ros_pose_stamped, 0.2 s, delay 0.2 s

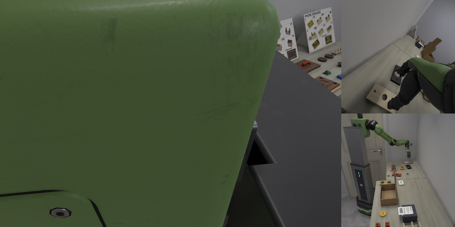R 380 -561 126, -4 -2 -100, -85 -52 5, 80, tips 15 -1 124, 21 94 126, 4 94 125, -12 95 122. Base. Camera -18 118 686, -7 -78 -62, -99 10 -2
pose: {position: {x: 0.3805, y: -0.5609, z: 0.1259}, orientation: {x: 0.872, y: -0.488, z: -0.012, w: 0.021}}
gripper: {position: 0.0797}
thumb: {thumb_x: 0.0145, thumb_y: -0.0010, thumb_z: 0.1241}
index: {index_x: 0.0215, index_y: 0.0936, index_z: 0.1257}
middle: {middle_x: 0.0041, middle_y: 0.0939, middle_z: 0.1254}
ring: {ring_x: -0.0124, ring_y: 0.0949, ring_z: 0.1219}
base: {forward: 0.0000, left: 0.0000, turn_left: 0.000}

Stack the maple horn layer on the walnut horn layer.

pose: {position: {x: 0.3808, y: -0.5610, z: 0.0811}, orientation: {x: 0.872, y: -0.489, z: -0.012, w: 0.021}}
gripper: {position: 0.0800}
thumb: {thumb_x: 0.0146, thumb_y: -0.0010, thumb_z: 0.1241}
index: {index_x: 0.0214, index_y: 0.0930, index_z: 0.1256}
ring: {ring_x: -0.0123, ring_y: 0.0951, ring_z: 0.1219}
